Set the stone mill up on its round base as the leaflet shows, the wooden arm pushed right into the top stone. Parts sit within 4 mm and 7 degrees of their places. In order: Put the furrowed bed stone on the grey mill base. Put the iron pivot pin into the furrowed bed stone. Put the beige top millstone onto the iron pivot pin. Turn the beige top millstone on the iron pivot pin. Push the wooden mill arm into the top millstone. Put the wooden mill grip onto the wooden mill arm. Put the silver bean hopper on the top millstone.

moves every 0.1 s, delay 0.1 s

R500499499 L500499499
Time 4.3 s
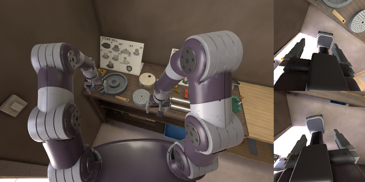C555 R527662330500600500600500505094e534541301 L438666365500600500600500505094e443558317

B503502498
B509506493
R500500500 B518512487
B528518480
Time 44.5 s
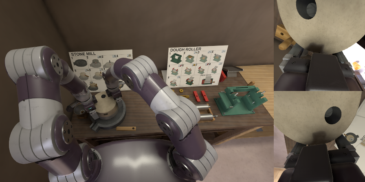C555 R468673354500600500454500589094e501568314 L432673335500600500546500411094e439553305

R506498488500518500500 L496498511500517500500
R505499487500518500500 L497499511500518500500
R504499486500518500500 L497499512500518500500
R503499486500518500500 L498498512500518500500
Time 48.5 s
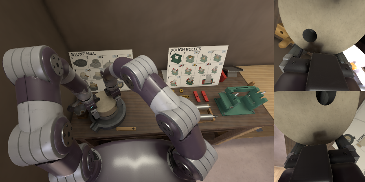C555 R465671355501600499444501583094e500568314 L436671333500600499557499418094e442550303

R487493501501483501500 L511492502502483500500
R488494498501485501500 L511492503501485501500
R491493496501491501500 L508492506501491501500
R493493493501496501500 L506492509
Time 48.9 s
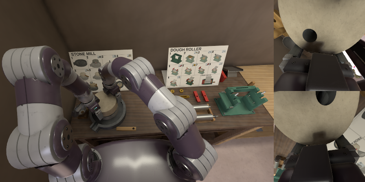C555 R463671358501600499426501567094e499571315 L439671330500600499575499434094e443550301

hold
hold
R495496493 L504495509
R496499493 L504498508
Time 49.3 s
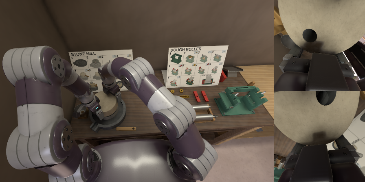C555 R462671358501600499424501565094e499572316 L439671330500600499577499436094e443550301

R497502493 L505500507
R497502493 L504500507
L504498507
hold
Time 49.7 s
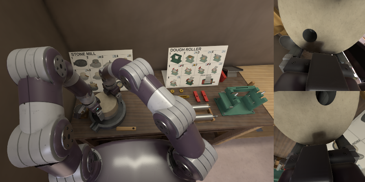C555 R462673359500600500424500565094e498573316 L439673330500600500577500436094e443551303

hold
R500498499 L501497503
R503495504 L498496498
R505487507 L495494494
R505480507 L494493490
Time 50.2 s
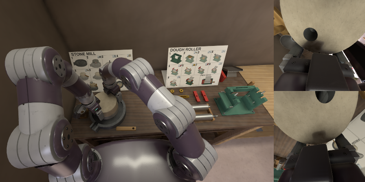C555 R463671361500600500423500564094e499572317 L438672329500600500577500436094e442550302

R503467503500501500500 L496487492
R503457497500503500500 L498479495
R508460484500509501500 L500469497
R514471470500515501500 L499464497
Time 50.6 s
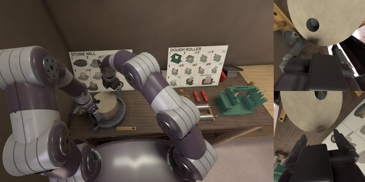C555 R464656359499600500428499569094e503562312 L437663327500600500577500436094e443544294

R519485460499518501500 L489471495
R520496456498519501500 L477482494
R520504456498519501500 L471495494
R520509456498519501500 L473504494
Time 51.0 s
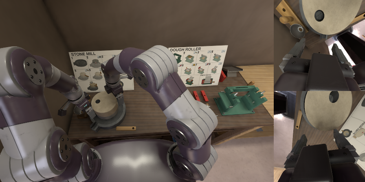C555 R472653342497600500449498586094e510551302 L428655326500600500577500436094e440541288

R520514457499519501500 L480506494
R520519458499519501500 L487505496
R518524460498519501500 L494502497
R516528465498519501500
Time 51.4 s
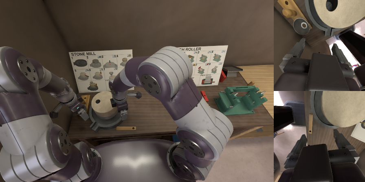C555 R479661325495600500475499597094e513548295 L422658325500600500577500436094e437542289

R513532472499518501500
R510534479499516501500
R506528487499513501500
R504520494499509501500e489511508
